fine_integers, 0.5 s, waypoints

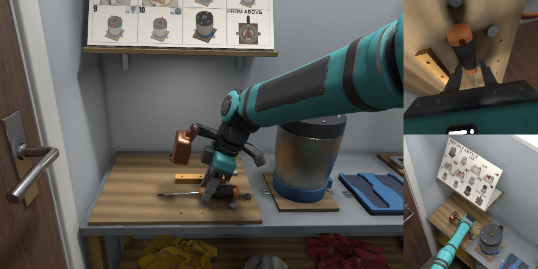R 365 314 31, -10 33 -94, -96 -29 0, 42. Base. Camera -226 185 451, 89 22 -41, 25 -97 3
36525,31393,3113,-23369,17247,4140,4200,0,0,0

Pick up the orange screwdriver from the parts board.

36472,31384,2733,-23287,17352,4130,1600,14,-1,-4
